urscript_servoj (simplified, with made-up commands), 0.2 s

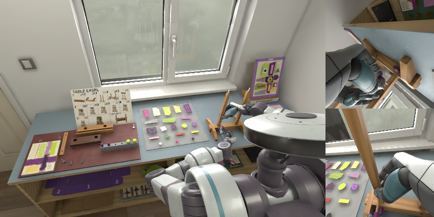R joints 65 61 -53 101 67 -34 54, 769 -255 148, 9 64 -76, 99 -12 1, 12, tips 22 41 152, 30 74 155, 6 73 154. L joints 60 14 -77 99 -25 -44 -42, 691 -241 88, 100 -5 -1, 4 91 41, 1, tips 21 -42 153, 24 -73 155, 9 -56 79. Torso joints 478. Base. Camera -140 383 1112, 73 -16 -67, -19 -98 2
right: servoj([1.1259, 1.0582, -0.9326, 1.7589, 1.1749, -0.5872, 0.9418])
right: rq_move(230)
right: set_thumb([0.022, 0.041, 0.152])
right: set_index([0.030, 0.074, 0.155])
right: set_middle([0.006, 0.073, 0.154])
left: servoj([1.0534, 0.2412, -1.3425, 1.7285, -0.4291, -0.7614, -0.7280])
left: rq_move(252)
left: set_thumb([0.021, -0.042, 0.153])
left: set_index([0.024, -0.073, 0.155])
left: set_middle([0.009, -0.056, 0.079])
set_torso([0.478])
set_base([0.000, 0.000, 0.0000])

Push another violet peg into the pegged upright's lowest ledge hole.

right: servoj([1.1271, 1.0562, -0.9349, 1.7557, 1.1761, -0.5906, 0.9378])
right: rq_move(255)
right: set_thumb([0.028, 0.068, 0.142])
right: set_index([0.029, 0.051, 0.145])
right: set_middle([0.006, 0.068, 0.152])
left: servoj([1.0533, 0.2403, -1.3427, 1.7293, -0.4285, -0.7630, -0.7290])
left: rq_move(255)
left: set_thumb([0.022, -0.054, 0.149])
left: set_index([0.026, -0.062, 0.151])
